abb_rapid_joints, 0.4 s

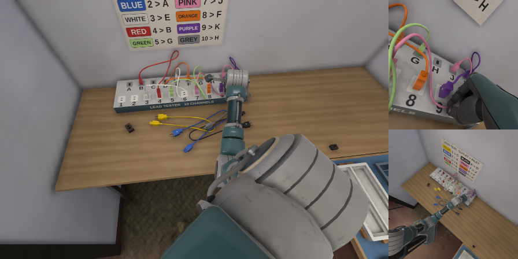R joints 14 13 50 89 -4 -66 2, 428 -596 63, 6 -7 -100, 59 -80 9, 0, tips 14 39 125, 18 50 125, 6 43 70, -9 40 61, -21 39 56. Torso joints 785. Base. Head -45 57. Camera 101 -54 692, 38 -38 -84, -71 -71 0
MoveAbsJ [13.8,13.4,50.0,88.9,-3.6,-65.6,2.0], vmax, fine, tool0;
g_MoveTo 0.0;
Set_thumb [13.7,39.4,124.5];
Set_index [17.9,50.3,125.1];
Set_middle [6.5,42.7,70.5];
Set_ring [-9.5,40.0,61.5];
Set_little [-20.9,39.5,56.3];
Set_torso [784.9];
Set_base [0.0,0.0,0.0];
Set_head [-44.8,57.3];

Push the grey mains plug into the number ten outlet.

MoveAbsJ [15.1,12.0,51.0,87.9,-6.3,-64.8,5.8], vmax, fine, tool0;
g_MoveTo 6.9;
Set_thumb [15.1,30.7,124.2];
Set_index [15.8,62.7,125.4];
Set_middle [6.5,43.1,74.3];
Set_ring [-10.1,40.4,66.1];
Set_little [-21.0,39.3,59.4];
